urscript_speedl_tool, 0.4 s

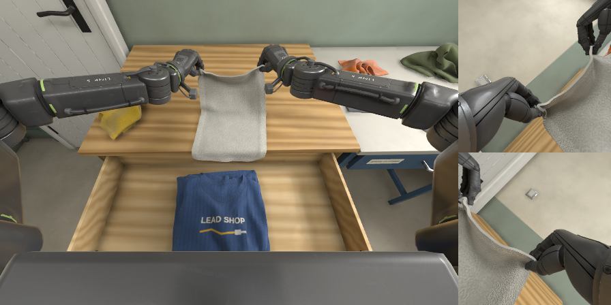R 105 333 546, -24 75 61, -27 -66 70, 0, tips 14 31 105, 19 42 106, 2 39 106, -11 38 102, -24 39 92. L -95 338 531, 24 75 61, -27 66 -70, 0, tips 12 -34 104, 18 -47 107, 4 -40 104, -11 -39 103, -23 -40 92. Base. Head 0 57. Camera 638, 0 84 54, 100 0 0

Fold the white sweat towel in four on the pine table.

speedl(in_tool([-0.041, 0.077, 0.082, 0.00, 0.00, 0.00]), a=5) # right
rq_move(255) # right
set_thumb([0.000, 0.000, 0.000]) # right
set_index([0.000, 0.000, 0.000]) # right
set_middle([0.000, 0.000, 0.000]) # right
set_ring([0.000, 0.000, 0.000]) # right
set_little([0.000, 0.000, 0.000]) # right
speedl(in_tool([-0.038, -0.069, 0.066, 0.00, 0.00, 0.00]), a=5) # left
rq_move(255) # left
set_thumb([0.000, 0.000, 0.000]) # left
set_index([0.000, 0.000, 0.000]) # left
set_middle([0.000, 0.000, 0.000]) # left
set_ring([0.000, 0.000, 0.000]) # left
set_little([0.000, 0.000, 0.000]) # left
set_base([0.000, 0.000, 0.000])
set_head([0.00, 0.00])
